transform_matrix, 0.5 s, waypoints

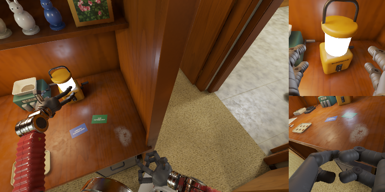R 199 267 88, 10 92 -37, 92 -23 -32, 0, tips 0 0 147, 18 11 108, -18 11 108, -18 -11 108. L 304 762 174, 79 47 -39, 54 -83 10, 115, tips 18 66 147, 18 -66 147, -18 -65 147, -18 66 147. Camera 84 213 756, 54 21 -81, 40 -91 3
right matrix: 0.380 0.920 0.096 0.199 0.314 -0.226 0.922 0.267 0.870 -0.321 -0.374 0.088; gripper: 0.000; thumb: 0.000 0.000 0.147; index: 0.018 0.011 0.108; middle: -0.018 0.011 0.108; ring: -0.018 -0.011 0.108
left matrix: 0.278 0.545 0.791 0.304 0.291 -0.833 0.471 0.762 0.916 0.099 -0.390 0.174; gripper: 0.115; thumb: 0.018 0.066 0.147; index: 0.018 -0.066 0.147; middle: -0.018 -0.065 0.147; ring: -0.018 0.066 0.147

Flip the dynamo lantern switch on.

right matrix: 0.381 0.920 0.096 0.199 0.314 -0.226 0.922 0.267 0.870 -0.321 -0.375 0.088; thumb: 0.000 0.000 0.146; middle: -0.018 0.012 0.108
left matrix: 0.277 0.543 0.793 0.279 0.291 -0.834 0.469 0.747 0.916 0.100 -0.389 0.188; thumb: 0.018 0.065 0.147; index: 0.018 -0.065 0.147; middle: -0.018 -0.065 0.146; ring: -0.018 0.065 0.147
